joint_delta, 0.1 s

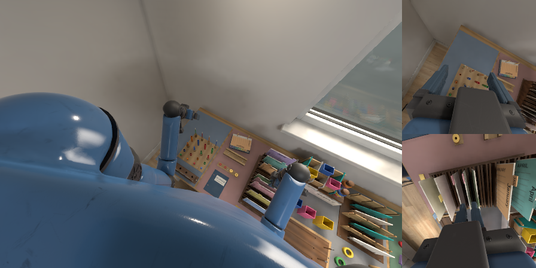R joints 7 -6 117 0 -111 -89, 388 -256 939, 0 0 -100, 99 -14 0, 14. L joints 16 2 129 9 -97 -3, 510 300 1084, 57 0 -82, 13 -99 9, 94. Torso joints 785. Base. Camera 91 29 1695, 47 22 -86, 43 -90 0

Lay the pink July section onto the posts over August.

R500494474500531501500 B500500500
